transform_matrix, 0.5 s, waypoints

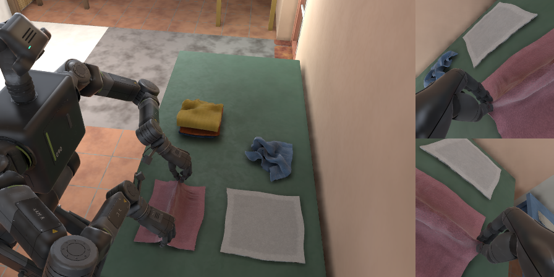R 398 -113 859, 0 -1 -100, 100 -1 0, 0, tips 15 36 125, 21 51 126, 5 50 125, -13 47 122, -28 49 109. L 399 129 860, 0 0 -100, -100 1 0, 0, tips 16 -40 125, 22 -53 126, 8 -52 126, -12 -47 121, -28 -49 109. Base. Camera 610 -724 1878, -10 73 -68, 99 15 2
right matrix: 0.007 1.000 0.002 0.398 1.000 -0.007 -0.005 -0.113 -0.005 0.003 -1.000 0.859; gripper: 0.000; thumb: 0.015 0.036 0.125; index: 0.021 0.051 0.126; middle: 0.005 0.050 0.125; ring: -0.013 0.047 0.122; little: -0.028 0.049 0.109
left matrix: -0.008 -1.000 -0.001 0.399 -1.000 0.008 -0.002 0.129 0.002 0.001 -1.000 0.860; gripper: 0.000; thumb: 0.016 -0.040 0.125; index: 0.022 -0.053 0.126; middle: 0.008 -0.052 0.126; ring: -0.012 -0.047 0.121; little: -0.028 -0.049 0.109
base: 0.000 0.000 0.000

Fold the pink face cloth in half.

right matrix: -0.009 1.000 0.000 0.423 1.000 0.009 -0.006 -0.112 -0.006 0.000 -1.000 0.912; thumb: 0.022 0.083 0.096; index: 0.018 0.024 0.111; middle: 0.005 0.037 0.117
left matrix: 0.005 -1.000 -0.003 0.421 -1.000 -0.005 -0.003 0.130 0.003 0.003 -1.000 0.912; thumb: 0.022 -0.087 0.094; index: 0.018 -0.026 0.111; middle: 0.005 -0.039 0.117; ring: -0.012 -0.046 0.121; little: -0.028 -0.050 0.109
